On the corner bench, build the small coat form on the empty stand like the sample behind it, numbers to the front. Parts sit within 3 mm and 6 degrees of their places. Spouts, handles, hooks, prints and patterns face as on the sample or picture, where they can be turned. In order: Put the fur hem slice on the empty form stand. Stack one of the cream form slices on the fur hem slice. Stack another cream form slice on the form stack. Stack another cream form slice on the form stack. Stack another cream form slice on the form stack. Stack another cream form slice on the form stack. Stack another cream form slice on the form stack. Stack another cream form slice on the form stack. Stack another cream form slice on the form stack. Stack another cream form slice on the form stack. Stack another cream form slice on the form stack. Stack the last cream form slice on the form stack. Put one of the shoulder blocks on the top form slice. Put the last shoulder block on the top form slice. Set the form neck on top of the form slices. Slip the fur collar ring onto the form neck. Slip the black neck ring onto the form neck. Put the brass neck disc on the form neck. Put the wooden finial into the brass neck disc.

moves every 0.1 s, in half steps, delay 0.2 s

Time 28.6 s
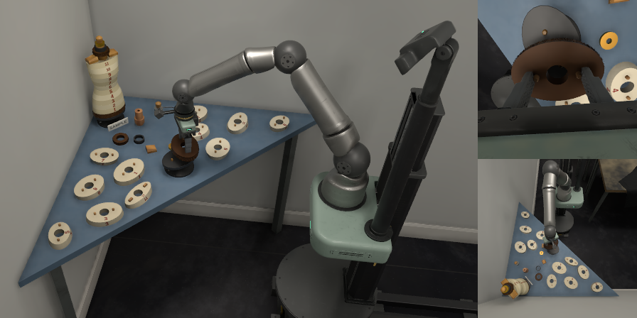C544 R472819595500600500470500595066e553719589

R492498496500554500500
R492498496500556500500e493502491
R494498495500556500500
R494498495500554500500
R491498495500554500500
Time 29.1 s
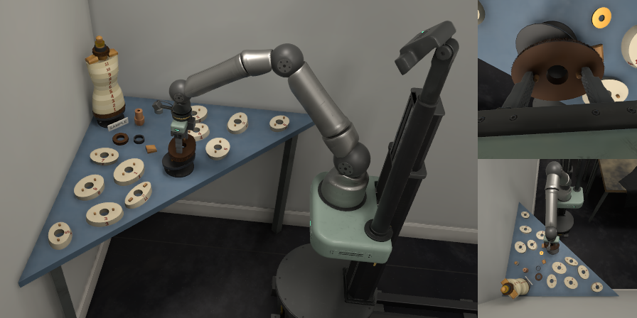C544 R470818594500600500522500597066e550719584

R492498496500554500500
R492500496500550500500
R493504498500542500500
R496516498500526500500
R499522498500510500500
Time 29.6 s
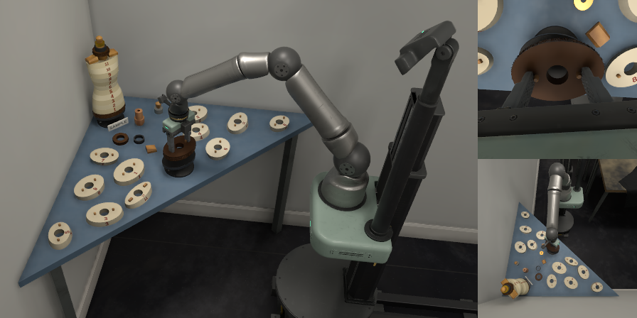C544 R468818593500600500568500574066e548719580

R502516499500502500500
hold
hold
hold
R499510498
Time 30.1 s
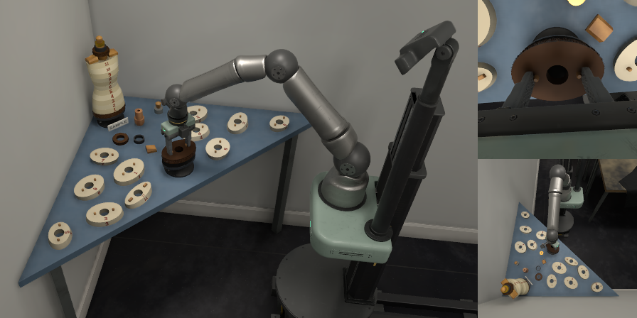C544 R467822592500600500576500565066e546720579

R499518498
R499522498
R500520500
R500514500
hold
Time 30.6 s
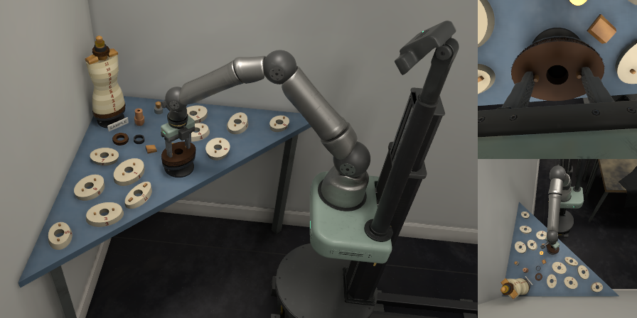C544 R467825592500600500576500565066e545721579

hold
R500500500
R500500500500500500515
hold
R500500500
hold
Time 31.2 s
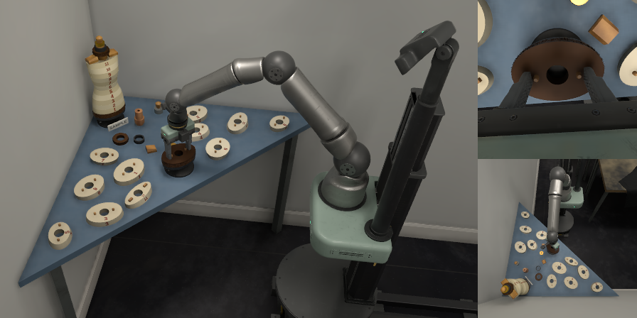C544 R467826592500600500576500565081e544722579

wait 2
R500478500
R494460499
R469466493502494503500
R441484485504486505500
R416498477505482506500
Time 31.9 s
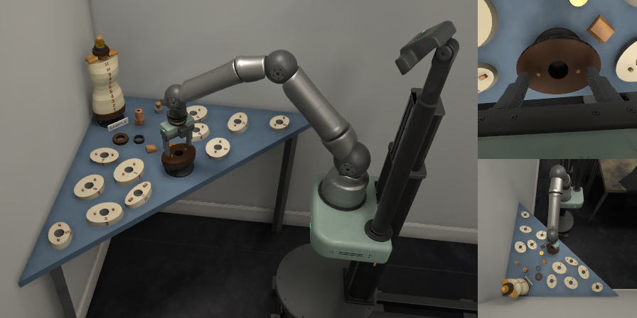C544 R466821592500600500576500565081e546721579

R402508475505478509500
R396520474507478509500
R399530475509478511500
R408536476507478509500
R416536480506480508500
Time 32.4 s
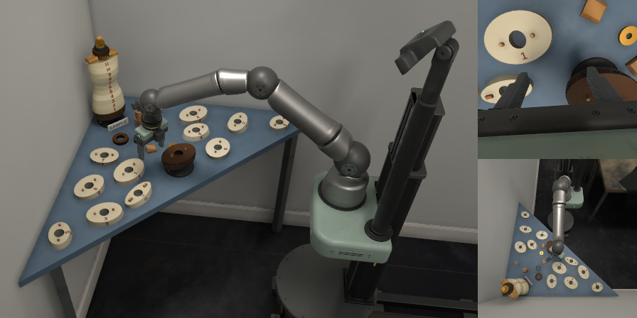C544 R441822586492600505562501578081e533734576

R435532485506484508500
R456522489505490506500
R478508494
R492504499
hold
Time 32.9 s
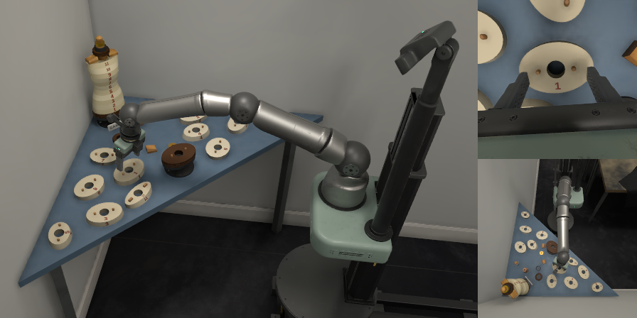C544 R423830581485599508550500587081e521755571

hold
R500516500500498500500
R500532500
R502540499
R502534499
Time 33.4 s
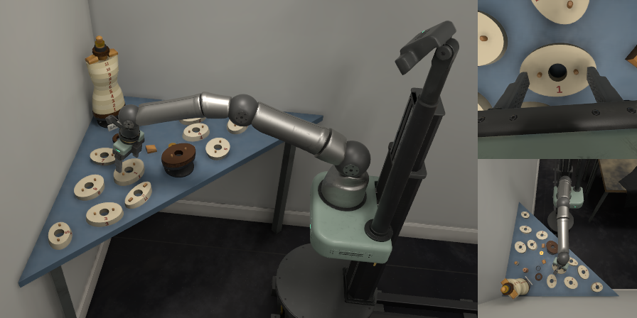C544 R423833581485599508549500587081e520757570

R500520500
hold
hold
R500502500500500500494
hold
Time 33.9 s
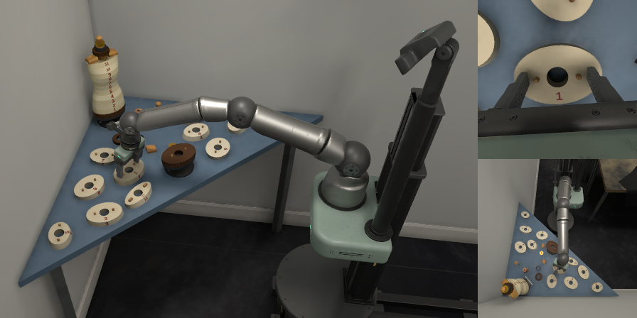C544 R423838581485599508549500587081e520759570

R500502500500500500494
hold
R500502500500500500494
hold
R500502500500500500494
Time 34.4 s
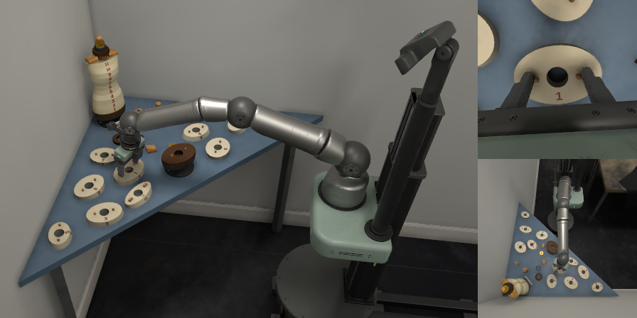C544 R423838581485599508549500587066e520759570

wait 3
R501482502
R507458502500502500500
R522432506500508500500
R540422512500514500500e535420513
R552418515500518500500
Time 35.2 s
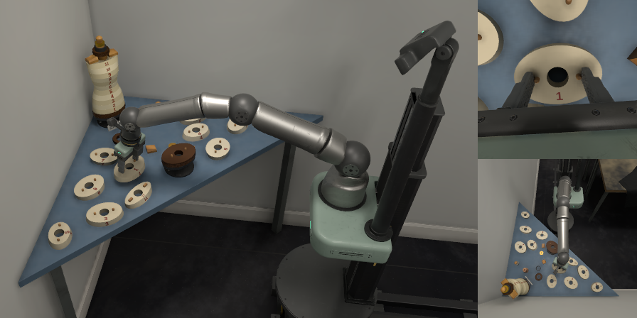C544 R424832581485599509550500586066e521756570

R561422516499518498500
R569436517499518498500
R578454523500518500500
R590478524502518499500
R596496526500520497500
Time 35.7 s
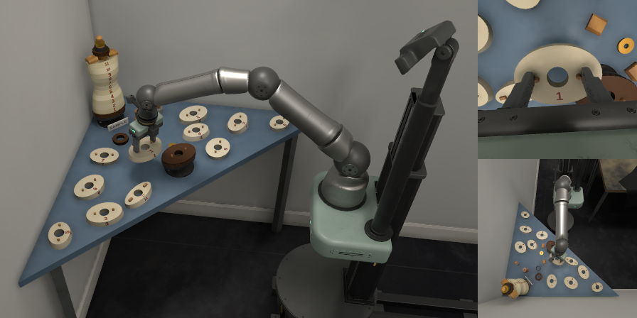C544 R441812586486599511564500577066e534732573

R594508526499518498500
R584512523500516500500
R555520515500510500500
R525526506
R507520502
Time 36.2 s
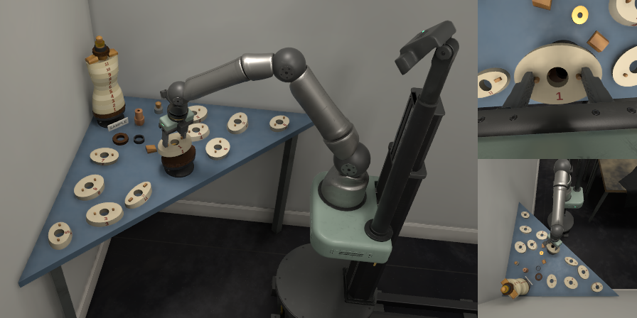C544 R465813593488598513576500565066e551715572

hold
hold
R499510498500502500500
R499518498
R499522498
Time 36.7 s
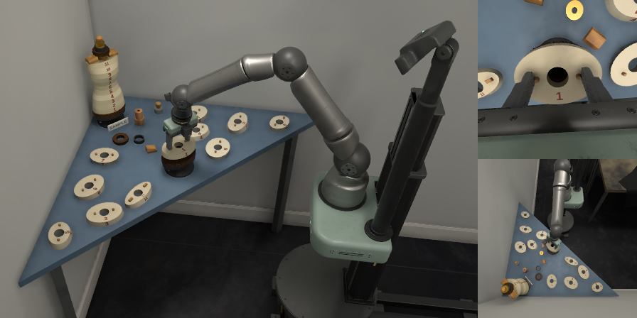C544 R467816593489599513576500565066e551714573

R502520499
R502512499
R500504500
hold
hold
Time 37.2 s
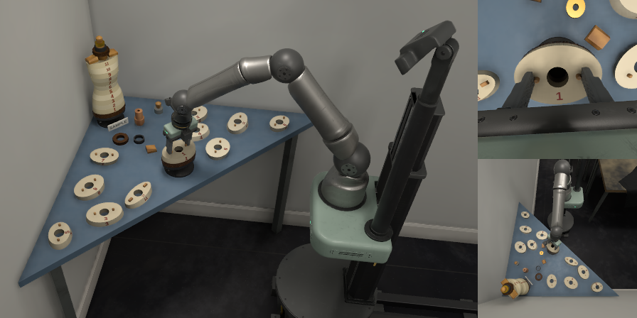C544 R467821593489599513577500564066e549716573

R500500500
R498500501500500500515
hold
R500500500
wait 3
R500480500
R501462504
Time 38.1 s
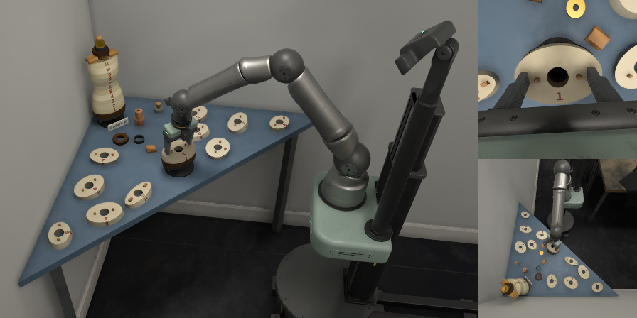C544 R467821593489599513577500564081e549716573

R504468525499500498500
R505486549498500497500
R508500575496500495500
R509506589495500496500
R511510598495500496500e497522558
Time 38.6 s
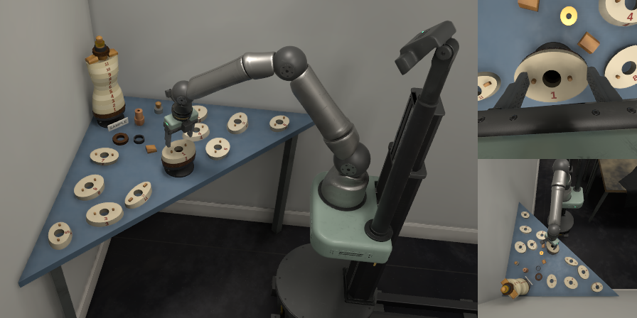C544 R467815598490599512577500564081e551714575

R511514598495500496500e497528561
R511518598495500496500
R511520595495500496500
R511522595496500495500
R511528595496500495500
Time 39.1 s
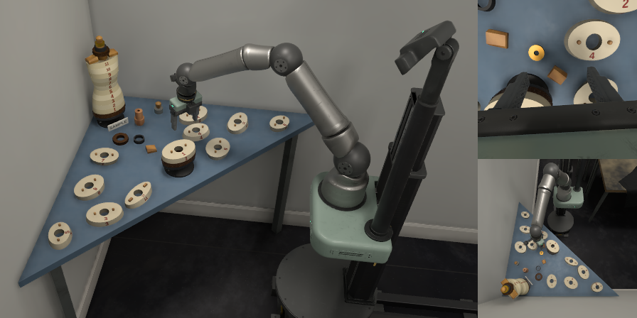C544 R470818625494600507577500564081e550722590

R510532594495500496500
R511534593495500496500
R511532585498500497500
R509528577498500497500
R505520559
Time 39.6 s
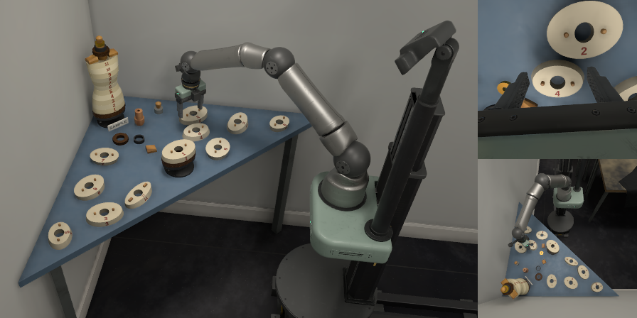C544 R473826651498600502577500564081e547736605

R504516540499500498500
R502508519
hold
hold
hold
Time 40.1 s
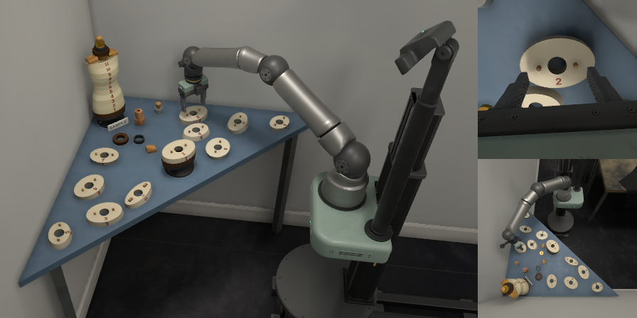C544 R475831665500600500576500564081e545748613

R500516500
R498532501
R498538501
R500532500
R500518500
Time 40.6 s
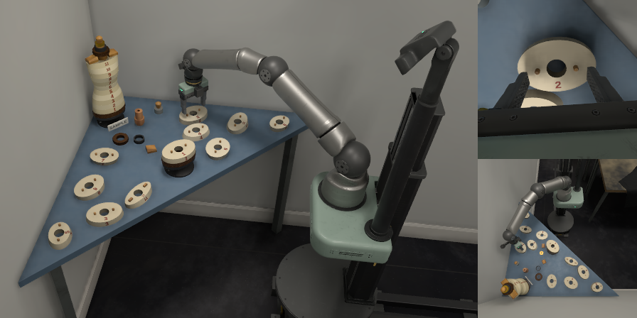C544 R475834665500600500576500564081e544749614

R499506498
hold
hold
R500502500500500500494
hold
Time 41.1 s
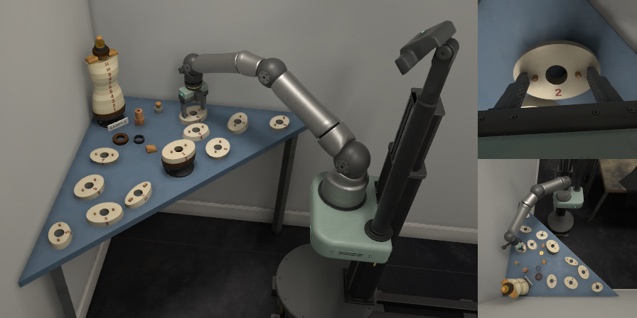C544 R475839665500600500576500564081e544751614

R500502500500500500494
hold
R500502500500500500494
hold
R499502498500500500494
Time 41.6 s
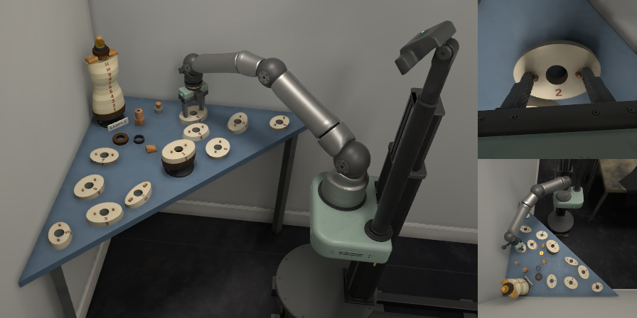C544 R475839665500600500576500564067e544751614

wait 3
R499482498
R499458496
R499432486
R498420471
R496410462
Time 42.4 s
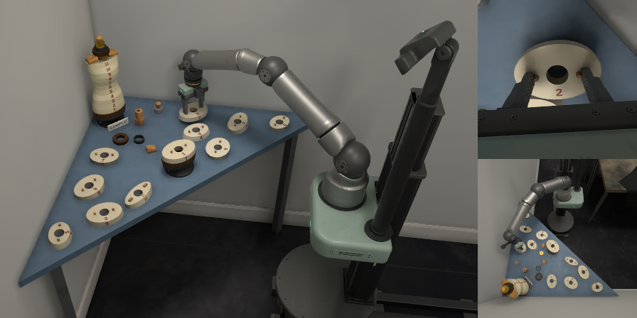C544 R475832664500600500577500564067e544748613

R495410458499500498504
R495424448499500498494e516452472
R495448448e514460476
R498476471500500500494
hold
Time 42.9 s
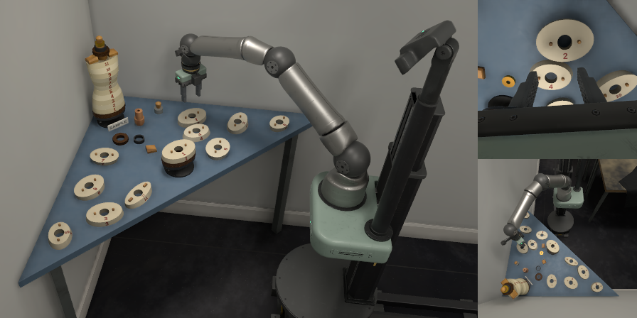C544 R473810652500600500576500564055e548734606

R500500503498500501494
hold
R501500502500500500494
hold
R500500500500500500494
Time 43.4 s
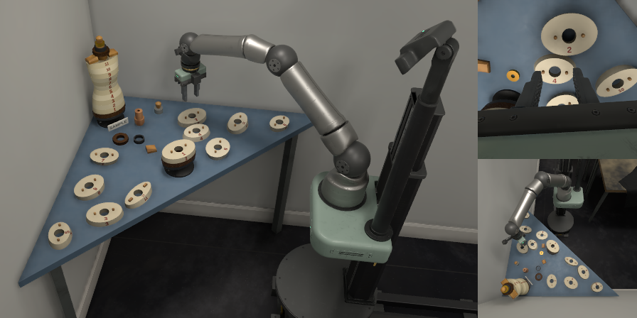C544 R473808650500600500576500565037e549732604

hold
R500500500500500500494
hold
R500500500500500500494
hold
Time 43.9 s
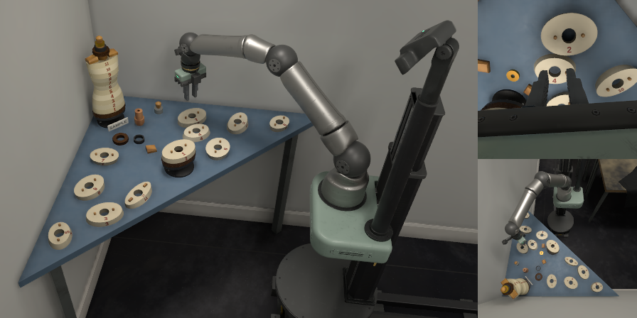C544 R473808650500600500576500565025e549732604

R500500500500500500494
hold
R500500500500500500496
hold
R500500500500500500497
